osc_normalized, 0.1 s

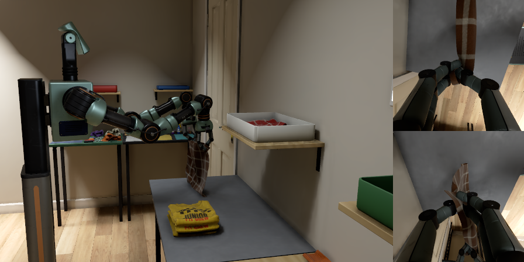R 673 -86 1017, 11 13 -99, -99 13 -9, 0, tips 0 -2 145, 12 4 146, -12 3 147. L 675 89 1019, 9 -24 -97, -99 5 -10, 0, tips 0 0 143, 12 -4 147, -12 -4 147. Base. Camera -28 -1654 1413, 38 91 -18, 92 -38 1

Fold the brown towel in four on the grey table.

[0.022, 0.000, -0.002, 0.000, 0.000, 0.000, 1.00, 0.000, 0.000, 0.000, 0.000, 0.000, 0.000, 0.000, 0.000, 0.000, 0.022, -0.001, -0.002, 0.000, 0.000, 0.000, 1.00, 0.000, 0.000, 0.000, 0.000, 0.000, 0.000, 0.000, 0.000, 0.000, -0.017, 0.000, 0.000]
